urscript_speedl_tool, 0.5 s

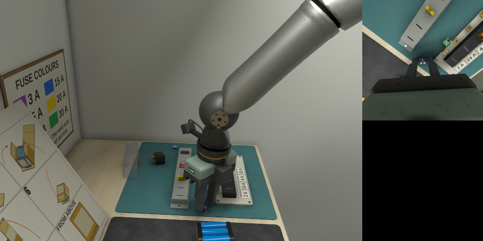R 58 442 620, -7 99 10, 75 -1 66, 28. Camera 464, 0 37 93, 100 -1 0

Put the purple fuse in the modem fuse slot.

speedl(in_tool([0.005, -0.002, 0.005, 0.01, -1.35, 0.00]), a=5)
rq_move(191)
